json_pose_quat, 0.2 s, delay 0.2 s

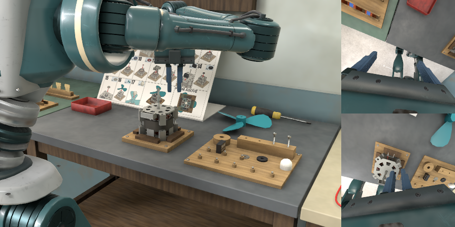R 405 -228 154, 0 -1 -100, 36 -93 1, 16. L 320 200 245, 0 0 -100, 0 -100 0, 110. Base. Camera -601 -594 435, 89 33 -32, 35 -93 1
{"right": {"position": [0.405, -0.228, 0.154], "rotation": [0.005, 0.983, 0.185, 0.000], "gripper": 0.016}, "left": {"position": [0.320, 0.200, 0.245], "rotation": [0.000, 1.000, 0.000, 0.000], "gripper": 0.110}, "base": [0.000, 0.000, 0.000]}

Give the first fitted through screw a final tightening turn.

{"right": {"position": [0.407, -0.231, 0.110], "rotation": [0.006, 0.970, 0.242, 0.001]}}
